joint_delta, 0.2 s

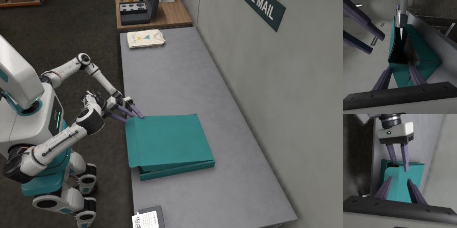R joints 111 -15 -109 97 68 -81 27, 454 123 188, 67 -1 -74, 74 0 67, 53. L joints 79 58 -126 92 -128 -42 120, 525 157 110, 51 -85 -11, -21 -1 -98, 55. Torso joints 376. Base. Camera 517 -763 1181, 14 65 -75, 98 -20 1

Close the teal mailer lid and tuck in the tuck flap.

R495501493506491505504500 L513498490500485507516491
